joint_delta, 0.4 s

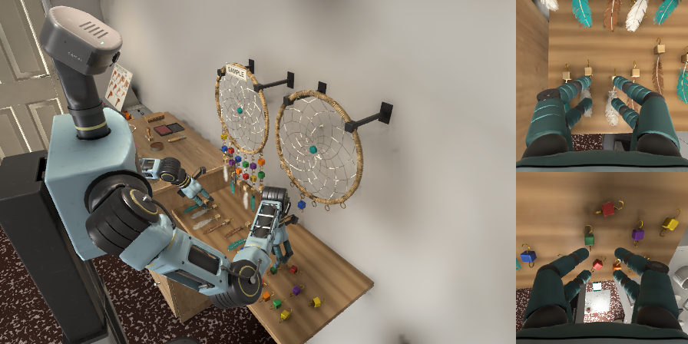R joints 37 17 -53 86 35 -103 127, 455 -103 95, -4 -12 -99, 18 -98 11, 34, tips 19 -25 131, 19 25 131, -19 25 131, -19 -25 131. L joints -38 38 -5 136 3 -65 133, 348 286 98, 53 10 -84, 15 -99 -2, 29, tips 19 23 131, 19 -23 131, -19 -22 131, -19 22 131. Torso joints 866. Base. Camera 100 -715 874, 37 76 -54, 90 -44 -1

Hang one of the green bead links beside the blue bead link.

R523454497379526482463501t500500500i500501500m500500500r500500500 L499500500501500501500501t500500501i500500500m500500500r500500500 B500500500
